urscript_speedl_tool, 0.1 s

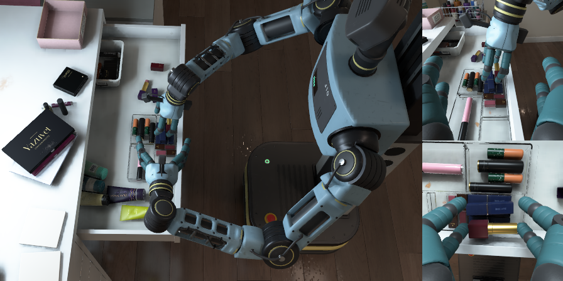R -79 1249 686, -29 96 -5, -5 4 100, 59, tips 19 -38 131, 19 38 131, -19 39 131, -19 -38 131. L -69 1144 553, -2 26 97, 100 5 1, 112, tips 18 66 131, 19 -66 131, -19 -66 131, -19 66 131. Camera 1978, 5 89 45, 100 -5 0

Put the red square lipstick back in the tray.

speedl(in_tool([-0.006, 0.001, 0.019, 0.02, -0.01, -0.09]), a=5) # right
rq_move(120) # right
set_thumb([0.000, 0.000, 0.000]) # right
set_index([0.000, 0.000, 0.000]) # right
set_middle([0.000, 0.000, 0.000]) # right
set_ring([0.000, 0.000, 0.000]) # right
speedl(in_tool([0.000, 0.000, 0.000, 0.00, 0.00, 0.00]), a=5) # left
rq_move(0) # left
set_thumb([0.000, 0.000, 0.000]) # left
set_index([0.000, 0.000, 0.000]) # left
set_middle([0.000, 0.000, 0.000]) # left
set_ring([0.000, 0.000, 0.000]) # left
